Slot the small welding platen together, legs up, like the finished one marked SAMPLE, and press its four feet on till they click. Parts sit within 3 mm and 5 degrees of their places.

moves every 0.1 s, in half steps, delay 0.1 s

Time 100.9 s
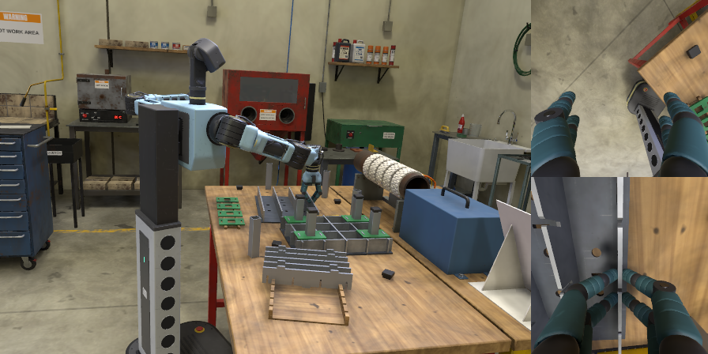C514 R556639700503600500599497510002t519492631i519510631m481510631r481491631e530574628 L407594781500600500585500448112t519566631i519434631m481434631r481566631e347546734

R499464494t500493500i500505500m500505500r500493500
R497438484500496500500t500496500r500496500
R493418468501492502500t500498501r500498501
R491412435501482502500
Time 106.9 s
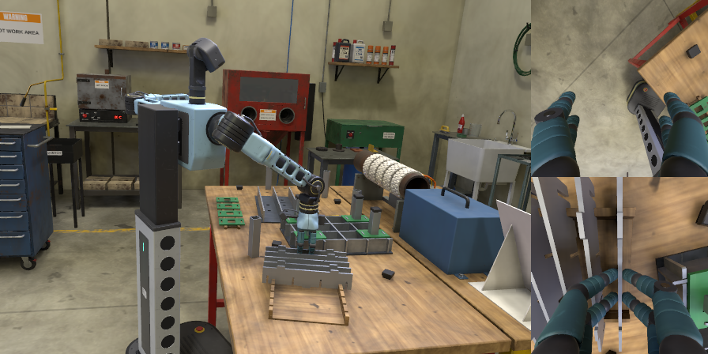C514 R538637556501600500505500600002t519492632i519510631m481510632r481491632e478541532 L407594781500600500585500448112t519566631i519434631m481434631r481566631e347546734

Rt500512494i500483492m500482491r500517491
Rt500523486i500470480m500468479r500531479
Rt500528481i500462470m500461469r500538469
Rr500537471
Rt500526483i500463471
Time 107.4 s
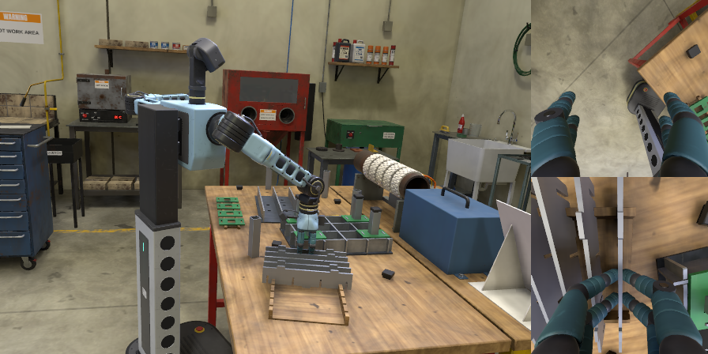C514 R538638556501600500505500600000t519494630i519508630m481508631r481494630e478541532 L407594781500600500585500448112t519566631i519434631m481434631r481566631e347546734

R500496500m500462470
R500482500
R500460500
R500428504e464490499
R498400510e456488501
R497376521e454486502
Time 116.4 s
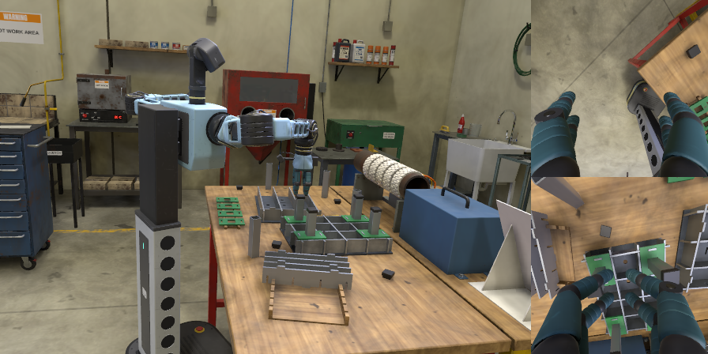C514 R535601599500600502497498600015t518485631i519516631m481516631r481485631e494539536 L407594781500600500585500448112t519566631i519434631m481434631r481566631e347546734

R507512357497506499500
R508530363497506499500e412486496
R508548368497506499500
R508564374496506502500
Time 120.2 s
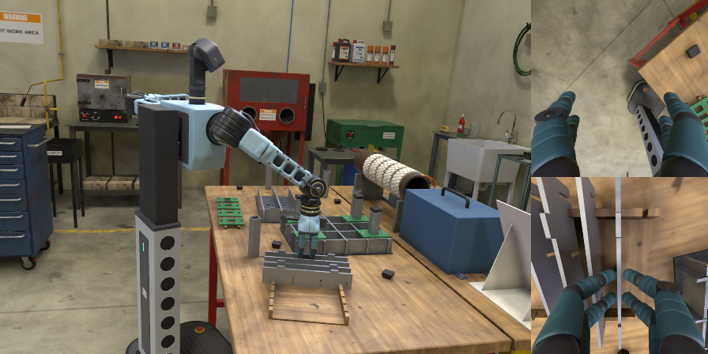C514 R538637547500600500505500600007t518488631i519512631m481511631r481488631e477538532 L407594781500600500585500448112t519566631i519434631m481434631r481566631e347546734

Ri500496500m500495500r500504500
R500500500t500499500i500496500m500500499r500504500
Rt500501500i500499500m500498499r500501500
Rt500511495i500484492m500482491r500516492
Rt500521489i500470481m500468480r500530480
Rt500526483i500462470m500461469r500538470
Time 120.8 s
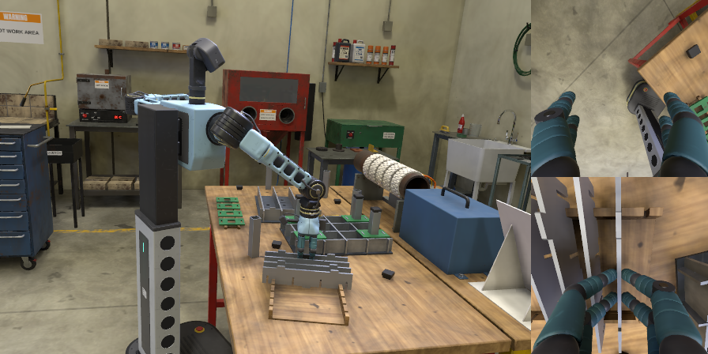C514 R537638547500600500505500600001t518491631i519509631m481508631r481491631e477539532 L407594781500600500585500448112t519566631i519434631m481434631r481566631e347546734

hold
R500496500i500464471
R500480500
R501458502
R498426510
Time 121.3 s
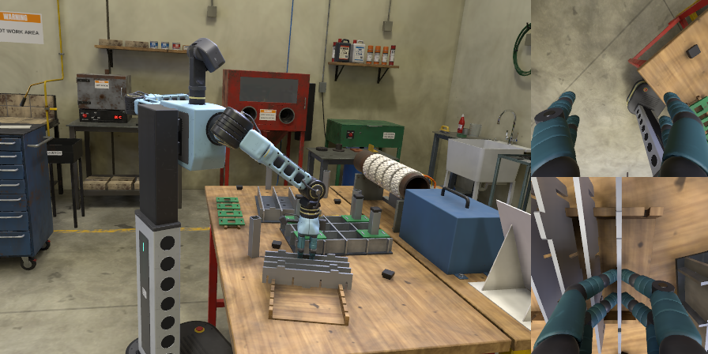C514 R537638547500600500505500600000t518493630i519507630m481507631r481493630e477538532 L407594781500600500585500448112t519566631i519434631m481434631r481566631e347546734

R497398521
R496376542e456478506
R495368560500498500500
R493368574
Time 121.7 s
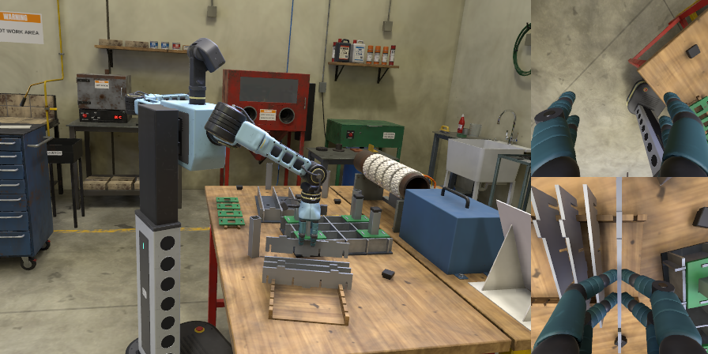C514 R538624550500600500505500600000t518493630i519507630m481507631r481492630e471535533 L407594781500600500585500448112t519566631i519434631m481434631r481566631e347546734

R493372583
R493384596500498500500
R493398610503496501500
R492420626
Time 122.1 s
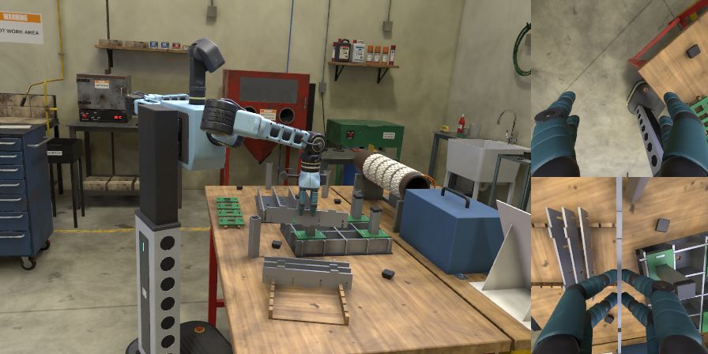C514 R537601565500600499504501600000t518493630i519507630m481507631r481493630e469532534 L407594781500600500585500448112t519566631i519434631m481434631r481566631e347546734

R491440638503496501500e574514498
R490464647503494501500
R490480651
R489490654503494501500
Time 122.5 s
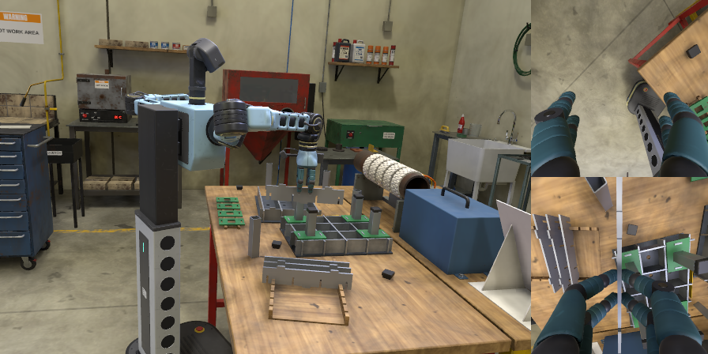C514 R536593583500600499502501600000t518493630i519507630m481507631r481493630e478533534 L407594781500600500585500448112t519566631i519434631m481434631r481566631e347546734

R489496654
R489498654503496501500
R488500655504496500500
R488500655504494500500
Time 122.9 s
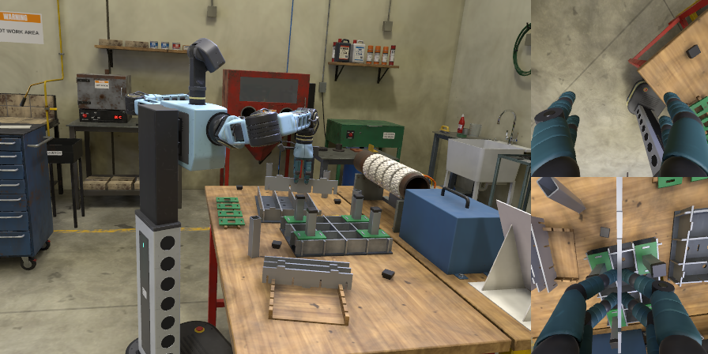C514 R534592607500600499499501600000t518493630i519507630m481507631r481493630e502540539 L407594781500600500585500448112t519566631i519434631m481434631r481566631e347546734

R488502655e644616639
R488516650
R488532646502496499500e589576648
R487552639502494499500e564552633
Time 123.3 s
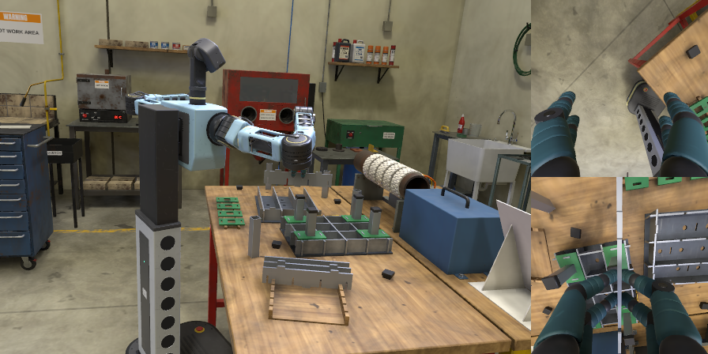C514 R533593632499600500497500600000t518493630i519507630m481507631r481493630e527559559 L408594781500600500585500448112t519566631i519434631m481434631r481566631e347546734

R486564633
R487572630504494498500
R488574628
R490576622504496498500
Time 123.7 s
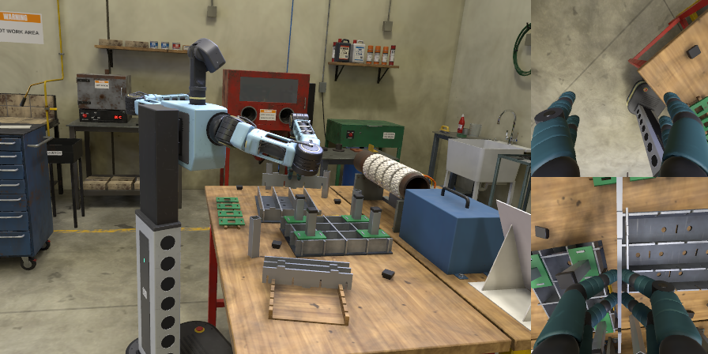C514 R532603654499600500494500600000t518493630i519507630m481507631r481493630e536568581 L407594781500600500585500448112t519566631i519434631m481434631r481566631e347546734

R492576613504496498500
R493572588
R495568558
R497558530502498499500
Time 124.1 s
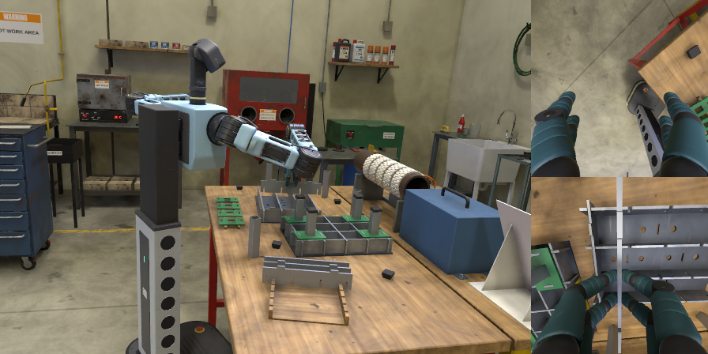C514 R531615674499600501492499600000t518493630i519507630m481507631r481493630e537575598 L407594781500600500585500448112t519566631i519434631m481434631r481566631e347546734

R499546512
R501528502
Rt500524485m500462468
hold
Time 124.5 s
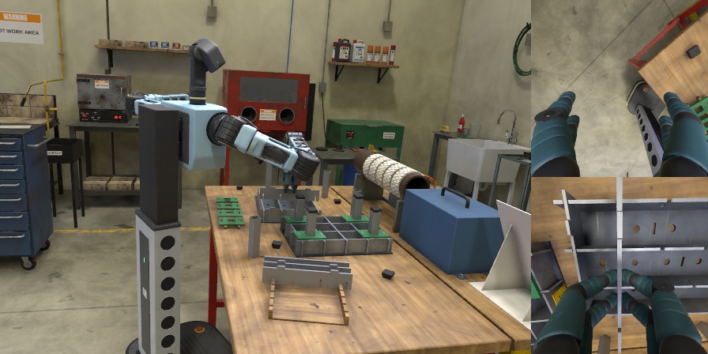C514 R530624678499600501491499600000t518493630i519507630m481507631r481493630e535578601 L407594781500600500585500448112t519566631i519434631m481434631r481566631e347546734

hold
hold
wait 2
R497496495
hold
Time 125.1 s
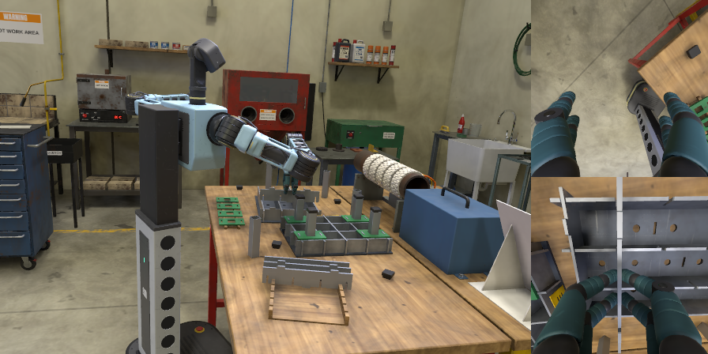C514 R530625678499600501491499600000t518493630i519507630m481507630r481492630e535578601 L407594781500600500585500448112t519566631i519434631m481434631r481566631e347546734

hold
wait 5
R496502495504498498500
R496508495
R496514495504498498500
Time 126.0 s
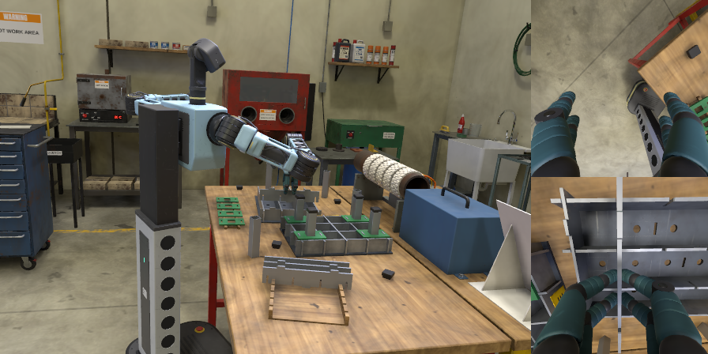C514 R530625678500600501491498600000t518493630i519507630m481507630r481492630e535578601 L407594781500600500585500448112t519566631i519434631m481434631r481566631e347546734

R498516496
R498520496
R498524496
R498528496
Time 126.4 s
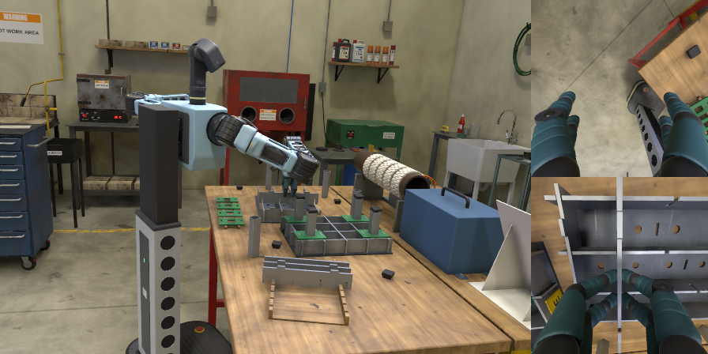C514 R530628678500600503490497599000t518493630i519507630m481507630r481492630e535580600 L407594781500600500585500448112t519566631i519434631m481434631r481566631e347546734

R498528496
R498526496
R498524496
R499526498
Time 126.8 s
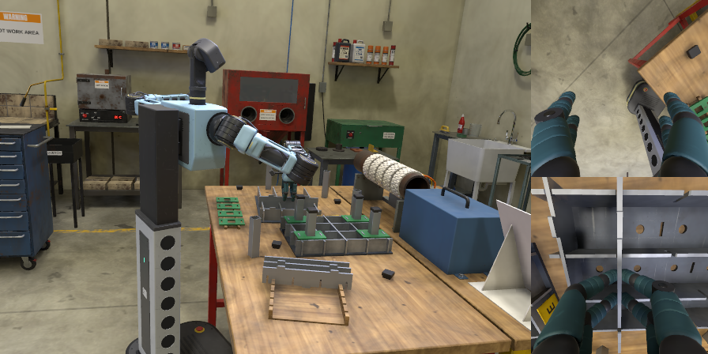C514 R529633678500600503490497599000t518493630i519507630m481507630r481492630e534582599 L407594781500600500585500448112t519566631i519434631m481434631r481566631e347546734

R501526497
R501522497
R500516496
R498512496
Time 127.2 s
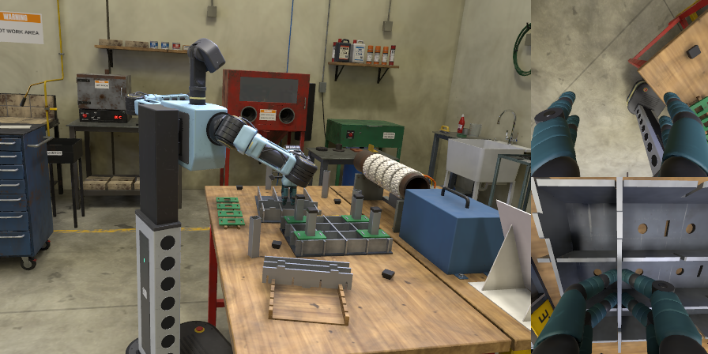C514 R529638678500600503490497599000t519493630i519507630m481507630r481492630e533583599 L407594781500600500585500448112t519566631i519434631m481434631r481566631e347546734

R500510496
hold
hold
hold
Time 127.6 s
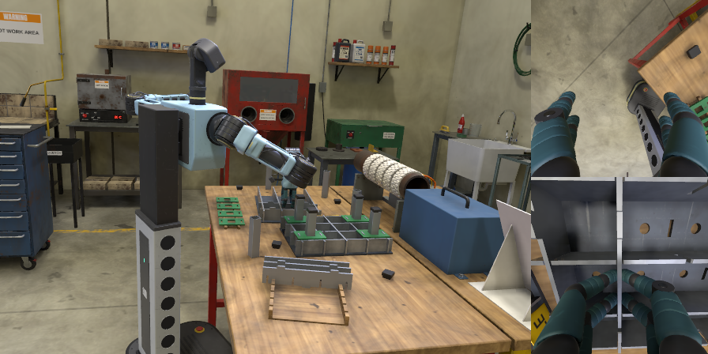C514 R529640678500600503490497599000t519493630i519507630m481507630r481493630e533584599 L407594781500600500585500448112t519566631i519434631m481434631r481566631e347546734

R501500497t500512494i500479488m500477487r500521489
R501498497t500499500i500500501m500499500r500500501
Rt500498500i500502500m500502500r500498500
R501496497t500496500i500504500m500504500r500496500
R498482496t500496500i500504499m500504499r500496499
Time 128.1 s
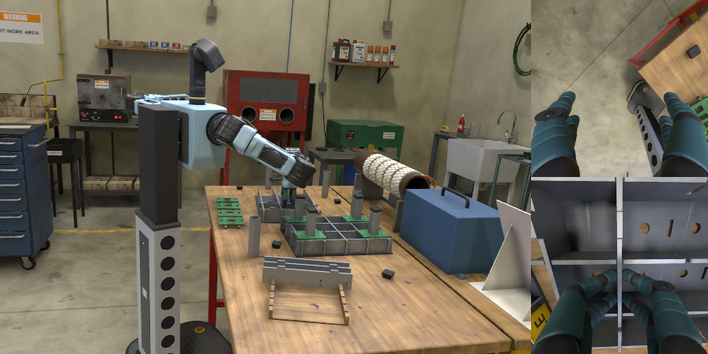C514 R529639678500600503490497599003t519490630i519510631m481509631r481490631e533584599 L407594781500600500585500448112t519566631i519434631m481434631r481566631e347546734

R500462496
R499430489i500503500m500504500r500497500
R502406477t500498500i500503500e516464483
R513396447t500498501r500498501e519454456
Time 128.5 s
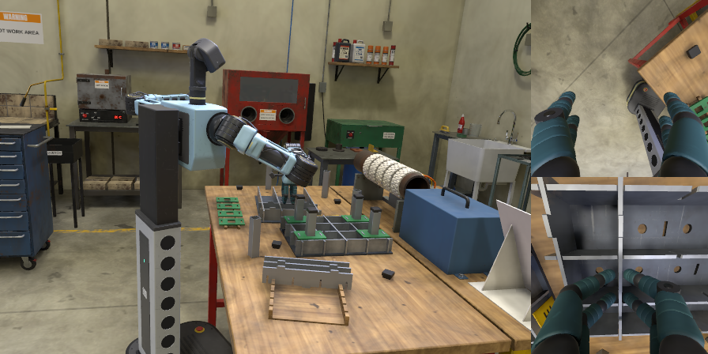C514 R530633677500600503490497599010t519487630i519513631m481513631r481487631e534582599 L407594781500600500585500448112t519566631i519434631m481434631r481566631e347546734

R519402415500502500500e513450425
R526410388m500501500
R528416373498504501500r500499500
R525420368
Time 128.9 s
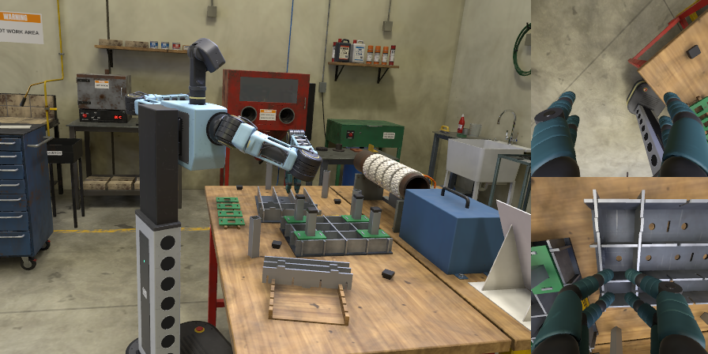C514 R533617664501600504491496599014t519485631i519515631m481515631r481485631e536575589 L407594781500600500585500448112t519566631i519434631m481434631r481566631e347546734

R525422366496504502500
R522428365496504502500
R522438361496504502500
R519456355496506502500
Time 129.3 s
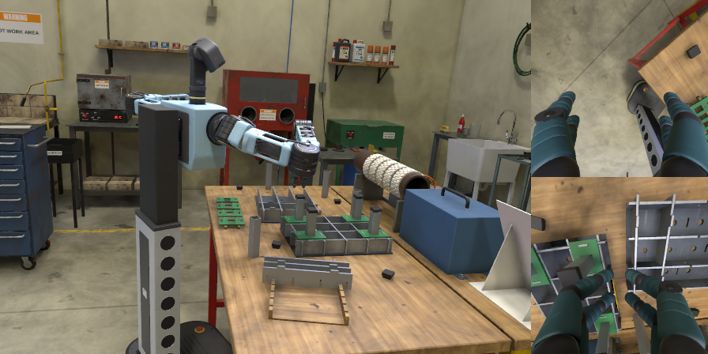C514 R537604641501600503493497600014t519485631i519515631m481515631r481485631e530563564 L407594781500600500585500448112t519566631i519434631m481434631r481566631e347546734

R519474349
R515488346498506501500
R512496345498504501500e371406398
R510498345498506501500e364412419
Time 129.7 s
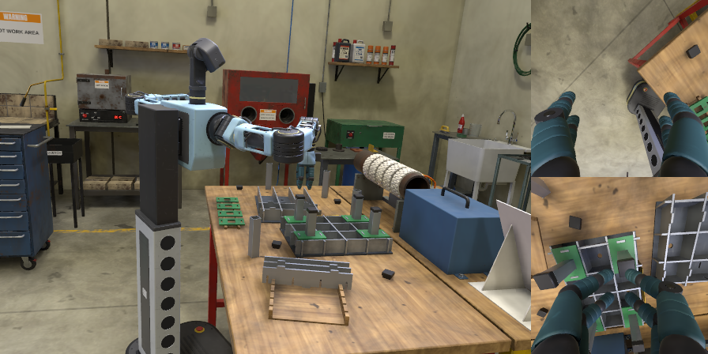C514 R540601620500600503496497600014t519485631i519515631m481515631r481485631e518552548 L407594781500600500585500448112t519566631i519434631m481434631r481566631e347546734

R508500345e361422438
R505500344498506501500
R502502346497504499500
R500510347497506499500
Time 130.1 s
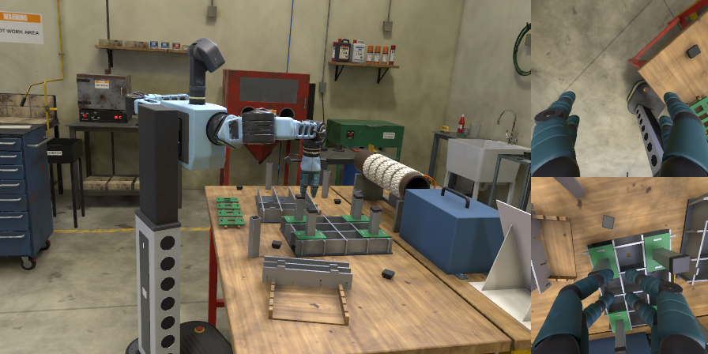C514 R541601595500600503498497600014t519485631i519515631m481515631r481484631e495538536 L407594781500600500585500448112t519566631i519434631m481434631r481566631e347546734

R497522351
R494540354496506500500
R492554358
R489564361496504500500
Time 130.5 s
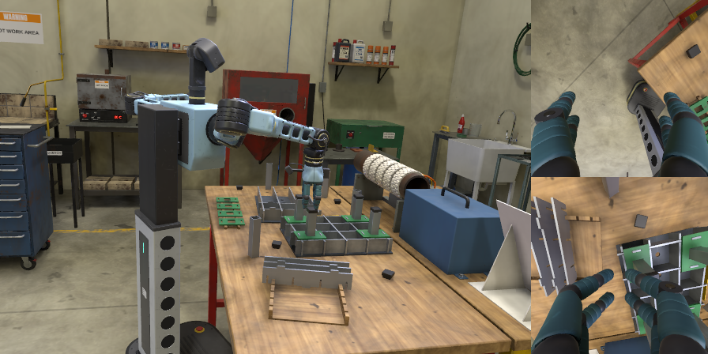C514 R541605572500600502501498600014t519485631i519515631m481515631r481484631e477532534 L407594781500600500585500448112t519566631i519434631m481434631r481566631e347546734

R488568364496504500500e462504498
R486568369
R486568378498504501500
R486566400
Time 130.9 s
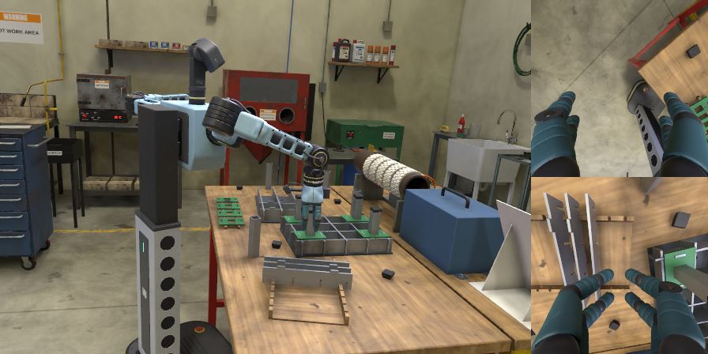C514 R539616550501600502503498600014t519485631i519515631m481515631r481484631e470531534 L407594781500600500585500448112t519566631i519434631m481434631r481566631e347546734

R490564427
R494556459496502500500
R499544479
R498528492
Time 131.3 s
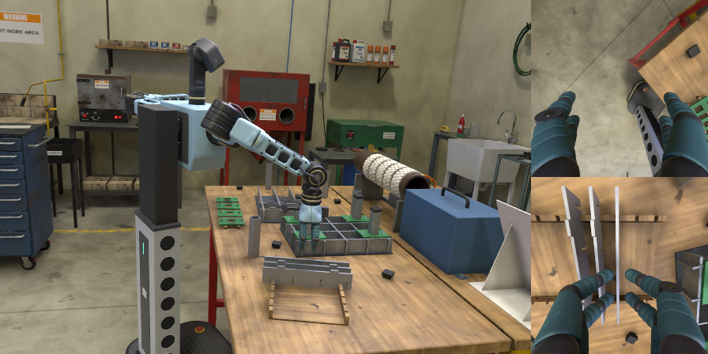C514 R537626538500600501505499600014t519485631i519515631m481515631r481485631e470534533 L407594781500600500585500448112t519566631i519434631m481434631r481566631e347546734

R501514497
hold
R500502500500500500500
R500500500
hold
